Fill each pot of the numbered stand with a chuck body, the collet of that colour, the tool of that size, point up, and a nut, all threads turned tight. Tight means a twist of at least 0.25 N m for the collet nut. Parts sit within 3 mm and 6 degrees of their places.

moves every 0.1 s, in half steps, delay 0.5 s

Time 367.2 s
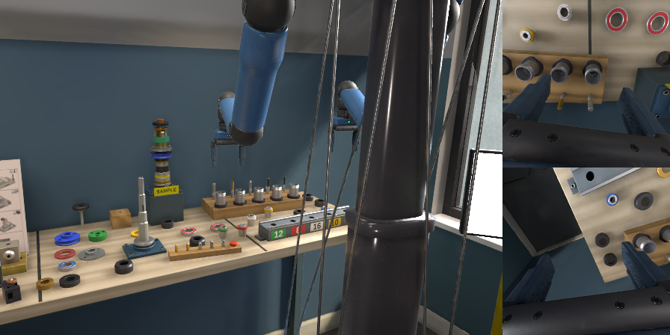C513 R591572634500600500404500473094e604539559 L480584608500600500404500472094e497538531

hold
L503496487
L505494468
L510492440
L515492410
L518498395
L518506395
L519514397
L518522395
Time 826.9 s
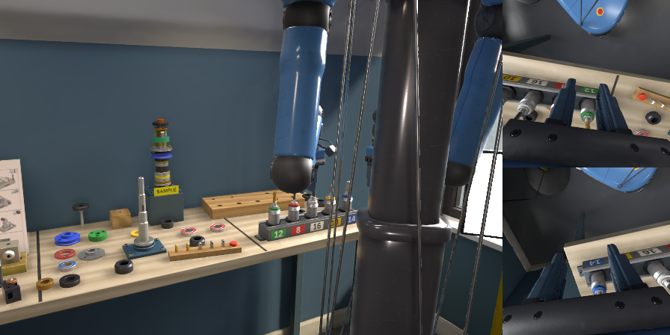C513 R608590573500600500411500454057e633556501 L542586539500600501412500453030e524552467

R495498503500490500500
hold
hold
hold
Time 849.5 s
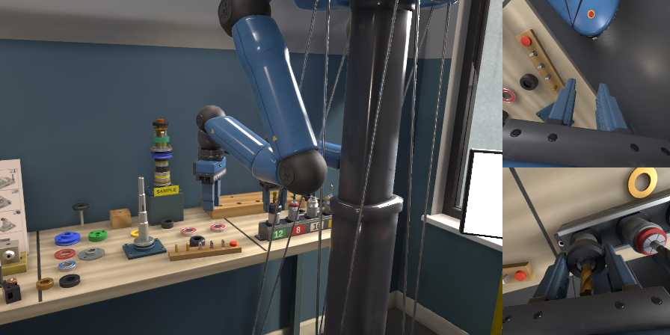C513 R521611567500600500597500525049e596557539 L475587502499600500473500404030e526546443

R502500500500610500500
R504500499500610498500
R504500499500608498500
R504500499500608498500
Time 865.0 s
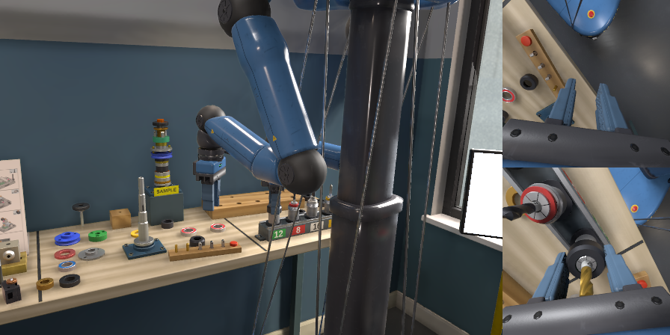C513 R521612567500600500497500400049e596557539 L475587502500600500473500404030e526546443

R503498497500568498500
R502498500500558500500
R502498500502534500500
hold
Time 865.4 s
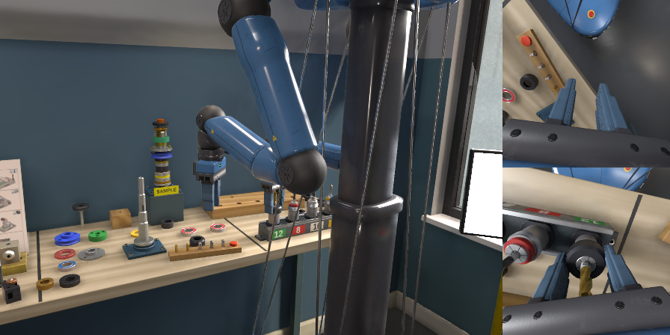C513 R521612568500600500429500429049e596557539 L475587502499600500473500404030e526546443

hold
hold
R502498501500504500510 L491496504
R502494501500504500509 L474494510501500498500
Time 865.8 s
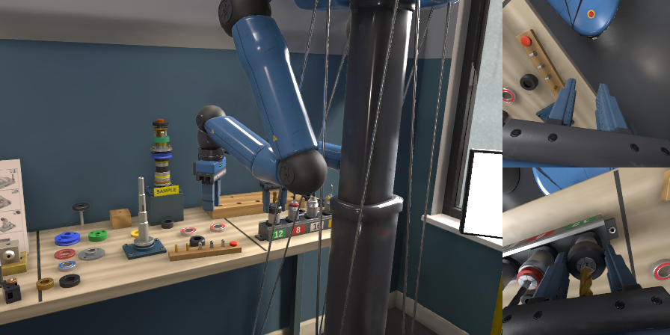C513 R521612567500600500405500468049e596557539 L475587502499600500473500404030e526546443

R500470502 L446496517
R500440500 L425498520
R500416500 L415508514
R498414499 L413518504
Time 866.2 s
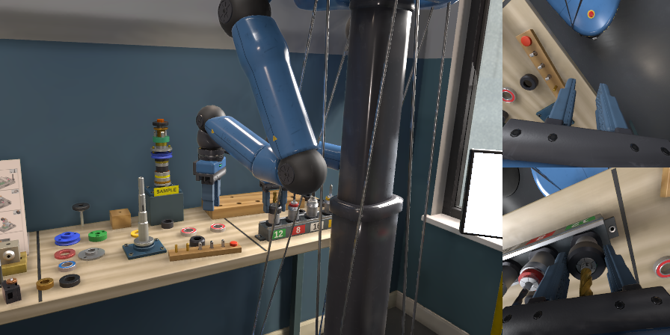C513 R521612567500600500405500469049e596557539 L474587502500600500473499404030e526546443

R480440493500492498500 L410520495
R457476485500482498500 L406518485
R438496480500474498500 L404514478
R425500477500468500500 L407510473
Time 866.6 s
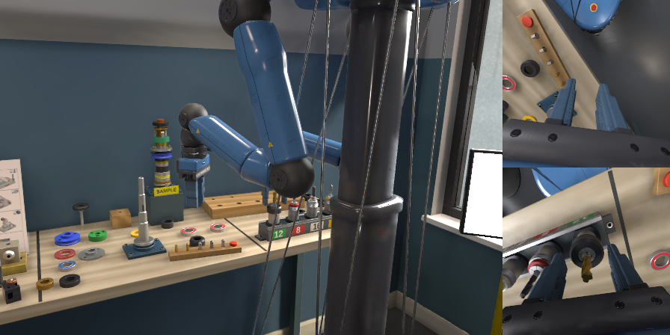C513 R522603567500600500405500470058e596557539 L461586506501600501473501404030e522552457

R420502474500466500500 L408508468
R420506474500466500500 L409506464
R420512474498466500500 L409500464
R422516475498466500500 L412496466
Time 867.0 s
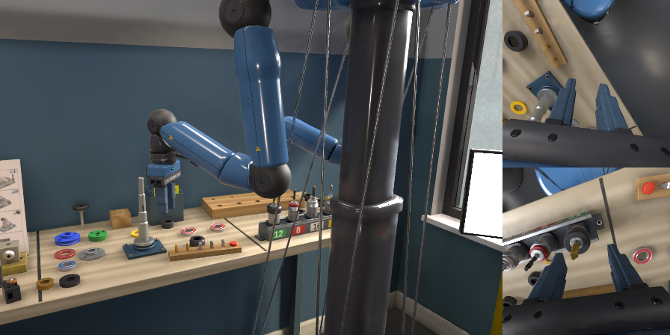C513 R515593565500600500408500462058e589558542 L441591504501600501473501404030e511557471

R424520475500466502500 L417494472
R427526476500466502500 L429492478
R427532476498466500500 L445490484
R429536478498466500500 L459492491
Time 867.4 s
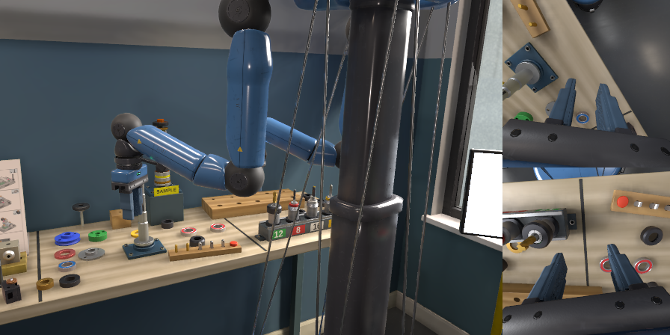C513 R498594559501600500420501439058e575558546 L421592496501600501473501404030e496558478

R435542478500466502500 L479496497
R440550479500466502500
R444556482499466502500
R451562485499466502500
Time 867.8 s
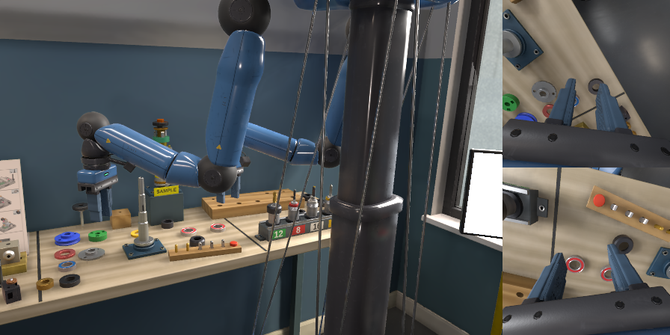C513 R481599554501600500439501421058e560556547 L404591490501600501473501404030e480557481

R464562488500470502500
R478558493500474500500
R489548496500480500500
R496536499500486502500
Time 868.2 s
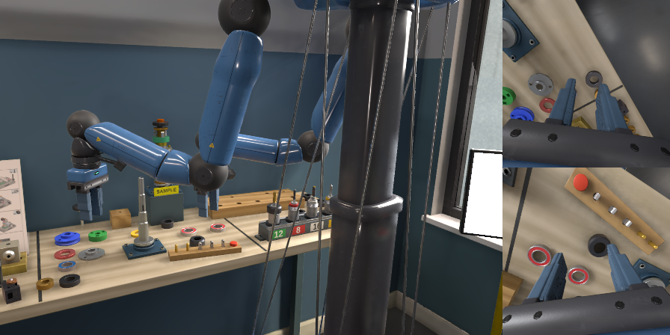C513 R466610549501600500462501408058e547552546 L400590490501600500473501404030e475556481

R500518500499492502500
hold
hold
hold
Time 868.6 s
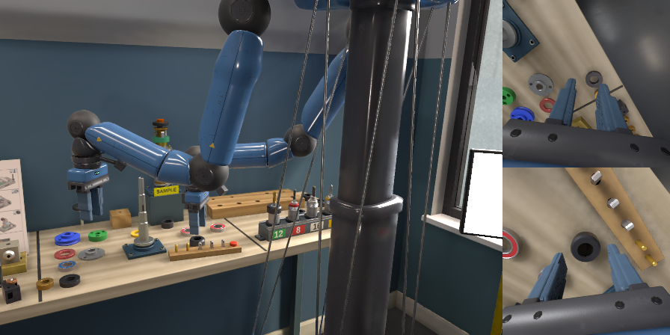C513 R459623547501600500483500401058e538548546 L400590490501600500473500404030e475556481

R497512505
R496524507502500500500
R497530505
R500530500500500500460
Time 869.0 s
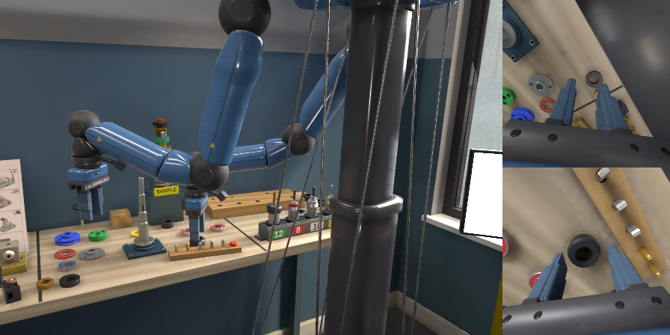C513 R459626547500600500488500401058e536547546 L400590490500600500473500404030e475556481

R502520500500500500460
R500508500500500502460
hold
hold
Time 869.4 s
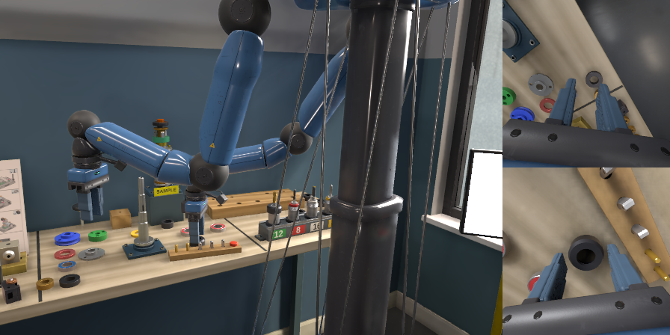C513 R458630548500600500488500401058e534546546 L400590490501600500473500404030e475556481

hold
R500498500500500500460
R500498500500500500490
R500498500500500500490
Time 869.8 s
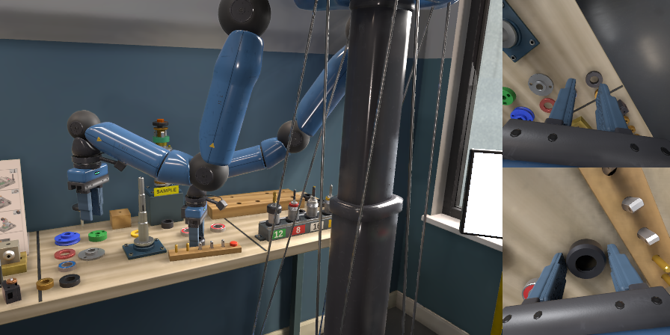C513 R458634548500600500488500401058e532545546 L400590490501600500473500404030e475556481

R500500500500500500490
hold
hold
hold
hold
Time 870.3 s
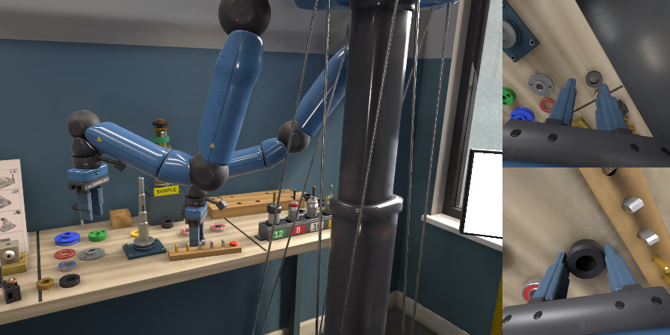C513 R458634548500600500488500401049e533545546 L400590490501600500473500404030e475556481

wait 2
R502474500
R502446500500498500500
R509428502500488500500
R520422506500476498500
R538420513500468498500
R556422519500464498500 L500498500
R572432524500462500500
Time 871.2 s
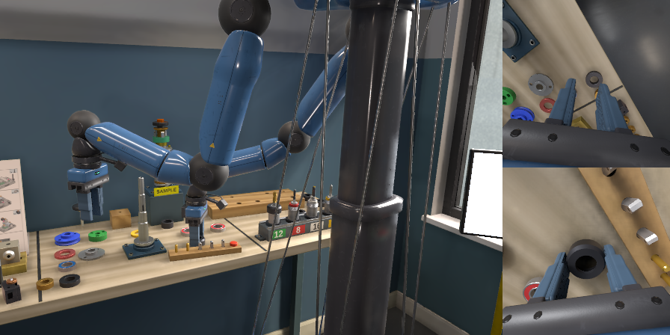C513 R458632548500600500488500401049e534546546 L400590490501600500473500404030e475556481

R579442528500460500500
R586450531500460498500
R590456532500462498500
R592464533501462498500
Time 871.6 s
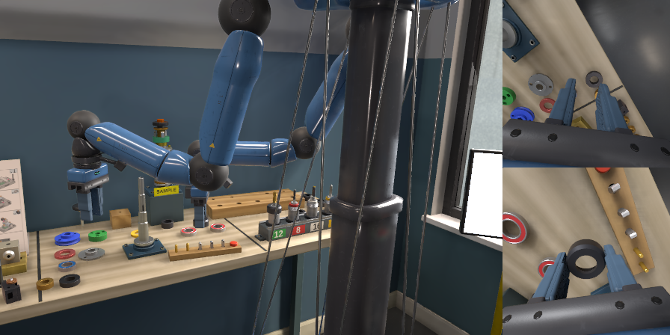C513 R463615549500600500504500400049e543550546 L400590490501600500473501404030e475556481

R594470533501462498500
R594476533500462498500
R597480534500462500500
R599486536500462500500
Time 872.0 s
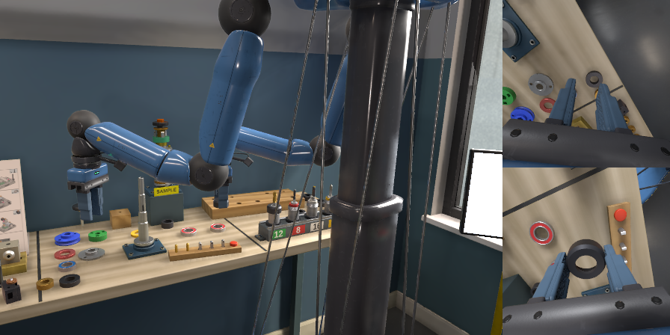C513 R480601555499600500533500406049e558556547 L400590490501600500473501404030e475556481

R599490534501462498500
R599494534501460498500
R597496534500462500500
R588500532500466500500
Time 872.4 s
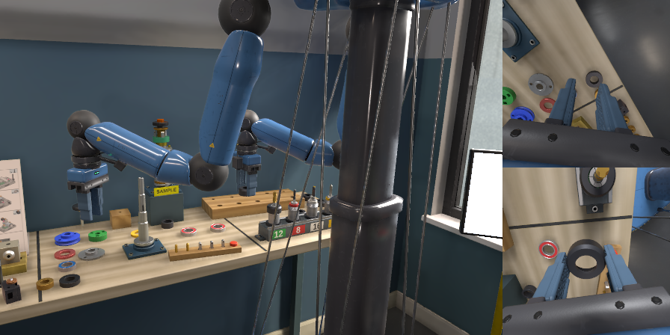C513 R500594562500600500558500419049e575558546 L400590490501600500473501404030e475556481

R574504527501470498500
R552506518501478498500
R531506511502488500500
R514502507502494500500
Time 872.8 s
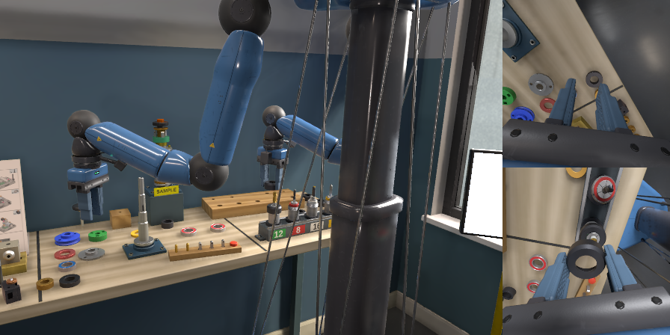C513 R521592570500600500579500439049e591558540 L400590490501600500473500404030e475556481

hold
R500500500
hold
R500502500
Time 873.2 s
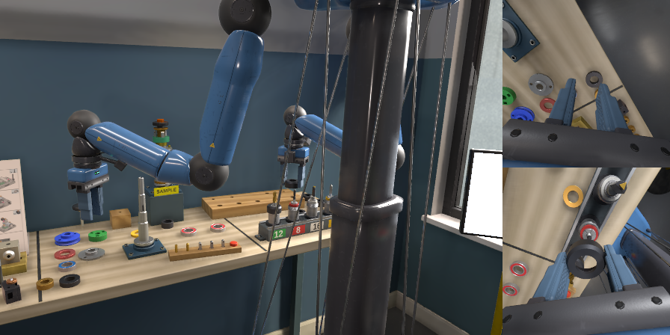C513 R537592576500600500591500458049e599555531 L400590490500600500473500404030e475556481

R500508500
R498518500
R498536500
R500552500
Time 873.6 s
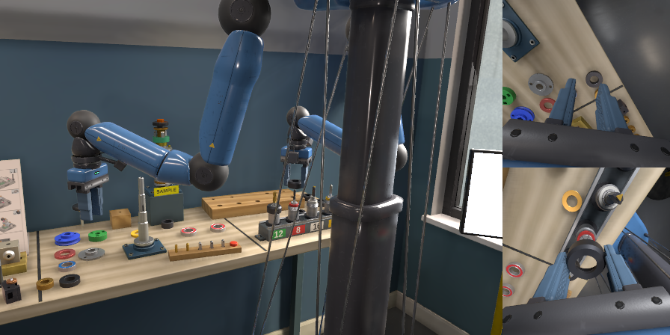C513 R539592577500600501592500460049e600555530 L400590490501600500473500404030e475556481

R502558500
R500556500
R500544498
R501528498
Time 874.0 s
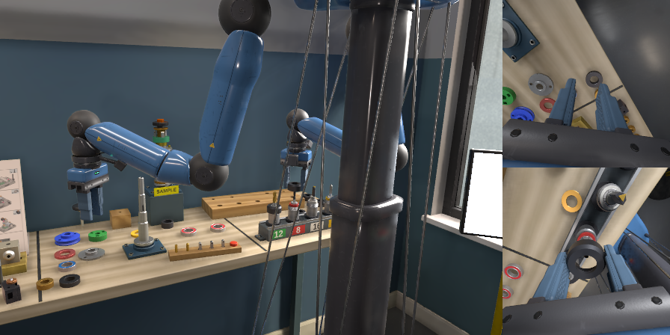C513 R539596577500600501592500460049e601555530 L400590490501600500473500404030e475556481

R502512500
hold
hold
hold
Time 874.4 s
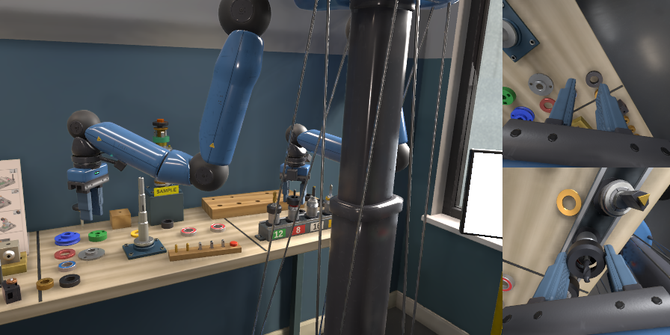C513 R539608577500600500592500460049e602554529 L400590490501600500473500404030e475556481

R500504500498544500500
R500504500498590500500
R500504500500604500500
R500504500500606500500
R500504500500606500500
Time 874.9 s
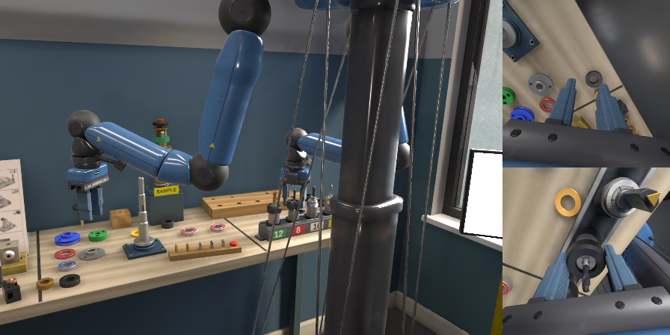C513 R539610577500600501592500460049e602554528 L400590490501600500473501404030e475556481

R502504500500606500500
R502504500500606500500
R502504500500608500500
R502504500500608500500
